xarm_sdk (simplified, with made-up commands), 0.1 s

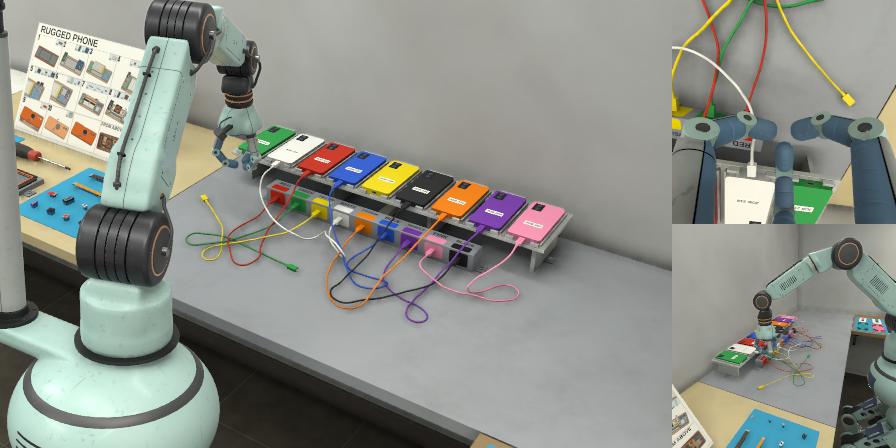R 520 170 110, -4 -1 -100, 39 92 -2, 16, tips 0 -16 132, 14 8 132, -14 8 133. Base. Camera -874 -842 1019, 74 41 -53, 48 -87 0
arm.set_servo_cartesian([520.4, 169.7, 109.6, -178.7, -1.8, 157.2])
arm.set_gripper_position(95)
arm.move_thumb(0.0, -16.0, 132.4)
arm.move_index(13.9, 7.8, 132.4)
arm.move_middle(-13.6, 8.1, 132.8)
base.move(0.0, 0.0, 0.0)

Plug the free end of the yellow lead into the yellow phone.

arm.set_servo_cartesian([517.6, 221.9, 98.6, -179.4, -0.9, 151.2])
arm.move_thumb(0.0, -16.2, 132.5)
arm.move_index(13.5, 8.2, 132.4)
arm.move_middle(-13.1, 7.4, 132.8)
base.move(0.2, 0.0, 0.0)
